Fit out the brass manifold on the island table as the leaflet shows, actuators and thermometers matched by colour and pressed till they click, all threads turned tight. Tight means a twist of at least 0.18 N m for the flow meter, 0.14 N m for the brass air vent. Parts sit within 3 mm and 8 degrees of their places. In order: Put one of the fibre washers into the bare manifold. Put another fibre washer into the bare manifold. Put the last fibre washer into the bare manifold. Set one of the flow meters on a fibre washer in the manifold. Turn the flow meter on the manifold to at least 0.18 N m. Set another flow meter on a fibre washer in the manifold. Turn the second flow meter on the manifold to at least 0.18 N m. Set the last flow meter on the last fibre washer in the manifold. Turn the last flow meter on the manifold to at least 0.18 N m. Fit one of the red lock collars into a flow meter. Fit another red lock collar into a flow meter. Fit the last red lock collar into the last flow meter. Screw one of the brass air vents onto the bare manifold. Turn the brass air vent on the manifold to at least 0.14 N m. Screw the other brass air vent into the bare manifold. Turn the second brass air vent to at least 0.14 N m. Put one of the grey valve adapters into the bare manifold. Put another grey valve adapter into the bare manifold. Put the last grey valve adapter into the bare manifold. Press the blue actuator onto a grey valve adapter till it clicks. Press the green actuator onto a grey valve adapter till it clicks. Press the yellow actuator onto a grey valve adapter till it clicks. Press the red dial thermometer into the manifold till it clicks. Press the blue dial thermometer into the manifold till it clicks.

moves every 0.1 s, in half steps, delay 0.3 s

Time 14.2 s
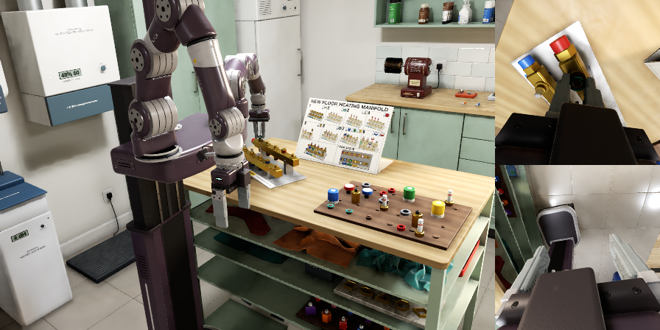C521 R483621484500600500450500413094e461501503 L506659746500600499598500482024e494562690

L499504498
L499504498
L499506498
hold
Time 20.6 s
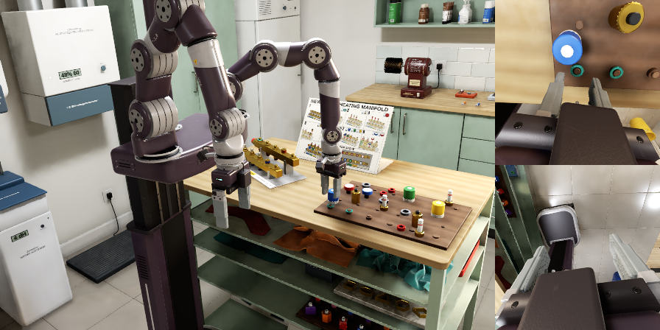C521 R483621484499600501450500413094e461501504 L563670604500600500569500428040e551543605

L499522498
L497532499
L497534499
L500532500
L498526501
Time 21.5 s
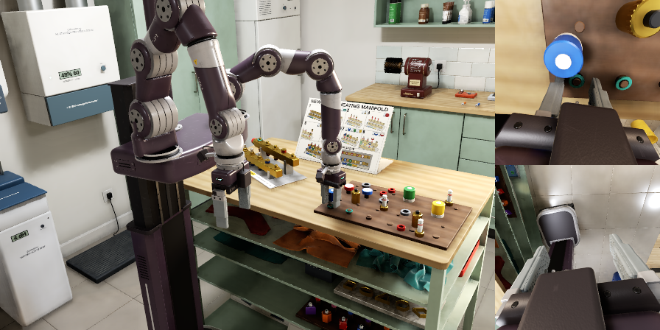C521 R483621484499600501450500413094e461501504 L563680604499600500569500428040e554554605

hold
L500498500499500498460
hold
L498498501
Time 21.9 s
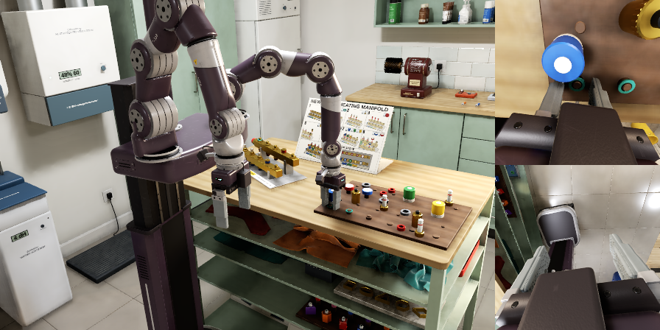C521 R483621484499600501450500413094e461501504 L563681603500600500569500428040e554555604

hold
hold
hold
L497478502
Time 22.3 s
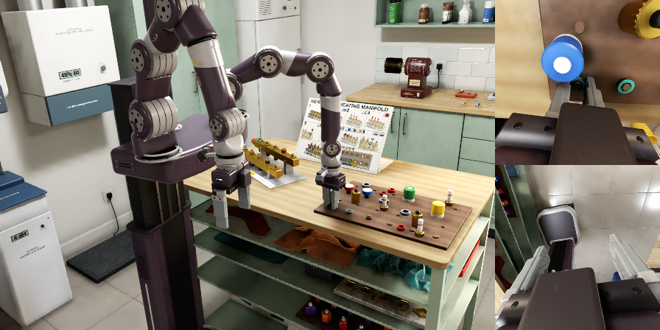C521 R483621484499600501450500413094e461501504 L563681603500600500569500428024e553555605

L495454508500498500500
L486434527500496500500
L478426551500494500500
L470436573501492502500
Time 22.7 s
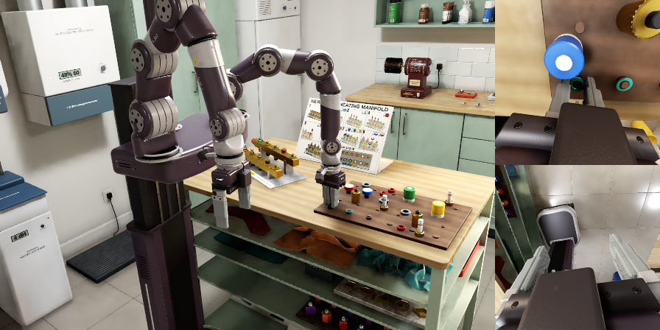C521 R483621484499600501450500413094e461501504 L563675605501600500570500428024e552550605

L463450589499490503500
L461462597499488503500
Re502500499 L461470600501488502500e460472584
Re503500498 L461474600500488500500e448478579
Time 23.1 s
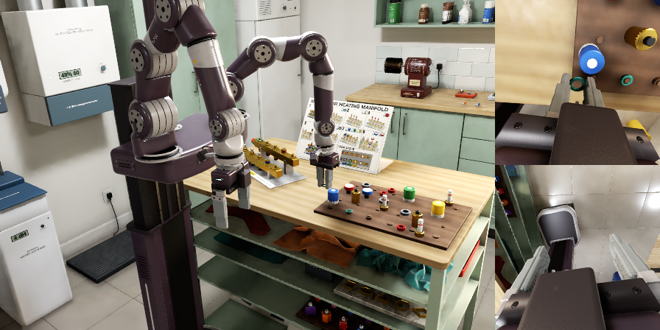C521 R483621484499600501450500413094e461501504 L558663618501600500573500432024e548536618

L459472601500488500500e447480578
L461472600500488500500e450480576
L459476601499486503500e451484573
L460480602501486502500e450488571
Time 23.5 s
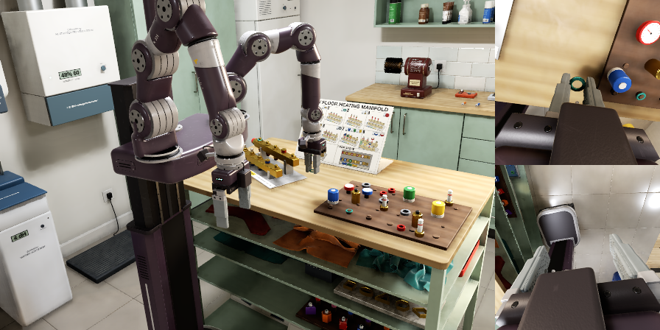C521 R483621484499600501450500413094e461501503 L548657642501600500580500440024e539531635

L458482604501486502500e451492568
L457484602501486502500e452496563
L456488603503488501500e450498559
L456490603503488501500e452504556
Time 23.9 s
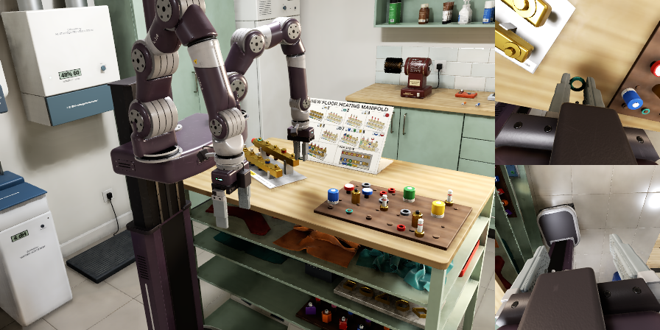C521 R483621484499600501450500413094e461501503 L541653660500600499585500447024e528528650

L457492602501486502500
L457496602501486502500
L457498602503488501500
L456500600503488501500
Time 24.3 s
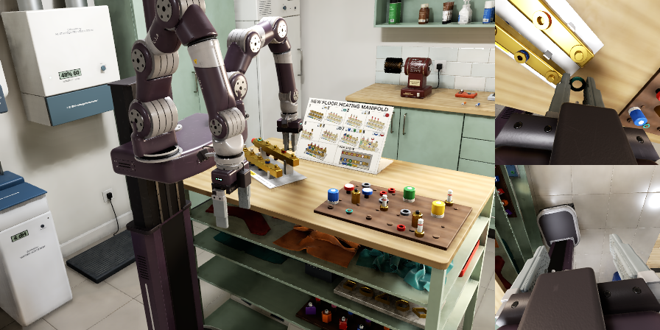C521 R483621484499600501450500413094e461501503 L532651685500600499590499457024e518528663

L456502600501488502500
L457502602503490501500
L457504602503490501500
L458508599503490501500
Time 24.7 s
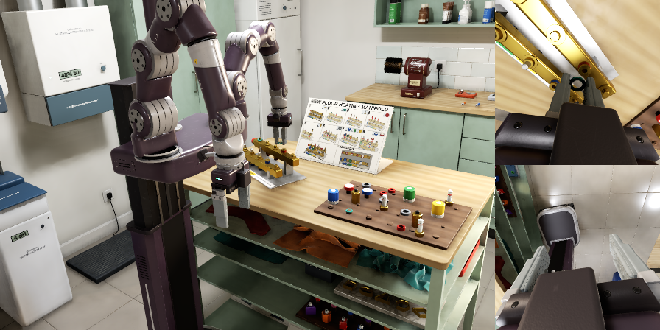C521 R483621484499600501450500413094e461501503 L524651703500600499593499464024e509533673

L461514593503492501500
L471522567503494501500
L482526539
L492518517
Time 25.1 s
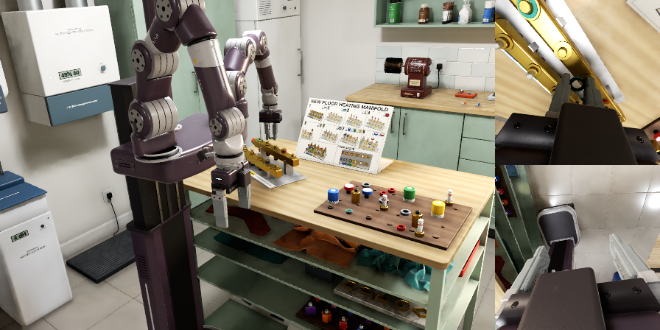C521 R483621484500600500450500413094e461501503 L515654727500600499596500470024e502543682

hold
L499498498
hold
hold
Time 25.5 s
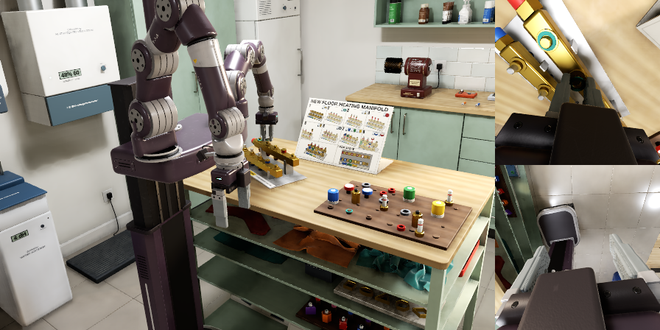C521 R483621484500600500450500413094e461501503 L514658730500600500596500471024e500549684

hold
L499500498
L498504497
L498506497
L498504497
L499504498
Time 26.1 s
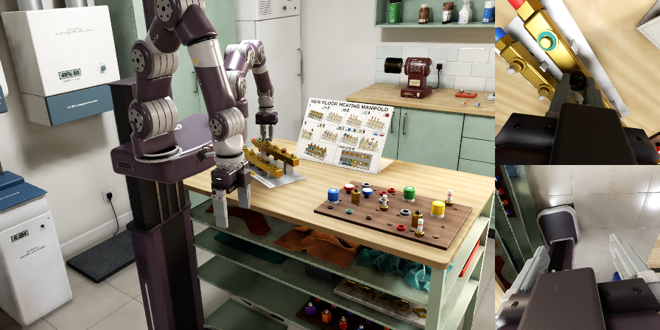C521 R483621484499600500450500413094e461501503 L514658730500600500596500471024e500549685

L499504498
L499502498
L499502498
hold
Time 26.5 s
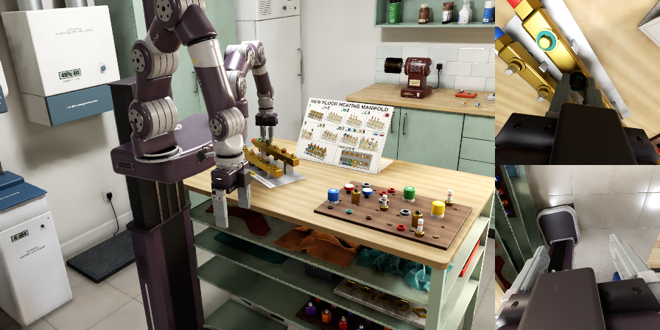C521 R483621484499600500450500413094e461501503 L514659730500600500596500471024e500551685

L499500498
hold
L499500498
L499502498
